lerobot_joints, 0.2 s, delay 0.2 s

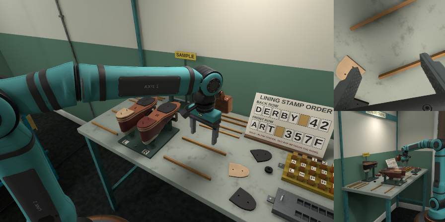R joints 45 -4 106 0 78 -20, 448 -391 141, 0 1 -100, 43 90 0, 87. Camera -123 -499 611, 78 34 -52, 36 -93 -7
{"j1.pos": 45.3, "j2.pos": -4.0, "j3.pos": 106.0, "j4.pos": 0.2, "j5.pos": 78.2, "j6.pos": -20.0, "grip.pos": 79}

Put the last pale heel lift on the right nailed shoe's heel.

{"j1.pos": 52.5, "j2.pos": 3.1, "j3.pos": 102.5, "j4.pos": 0.1, "j5.pos": 74.6, "j6.pos": -48.7, "grip.pos": 79}
